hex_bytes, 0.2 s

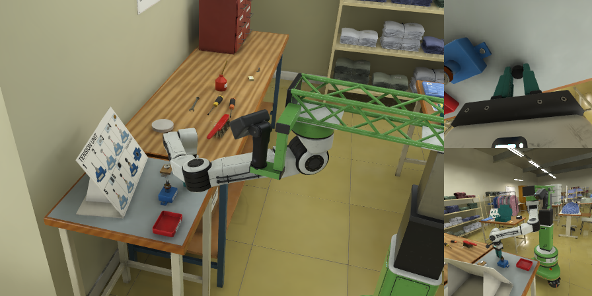R -112 1148 1500, 0 100 0, 45 0 89, 24. Base. Camera 1171, 1 54 84, 100 -3 0

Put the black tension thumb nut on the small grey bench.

7F880283F80280084FDB6800800800
